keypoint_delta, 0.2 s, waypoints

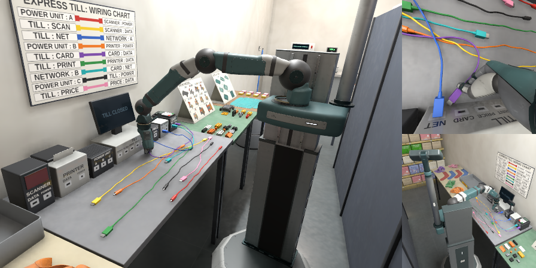R -249 533 1126, -27 80 54, 36 60 -71, 0, tips 35 46 121, 20 45 121, 5 37 70. Base. Camera 1343, 2 36 93, 100 -5 0

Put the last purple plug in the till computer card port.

R507501497491500495493500497t493498501i500502501m500501500 B500500500
